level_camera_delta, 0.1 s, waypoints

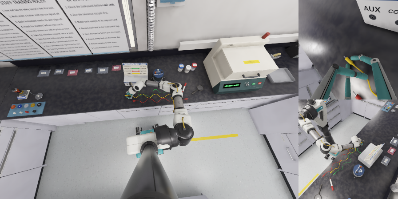R -275 1093 474, -59 81 0, 81 59 0, 45, tips 0 54 155, 15 8 199, -16 7 199. Base. Camera 1108, 0 93 36, 100 0 0

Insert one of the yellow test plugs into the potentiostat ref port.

R500503499500500500494t500500500i491498501m511499500 B500500500
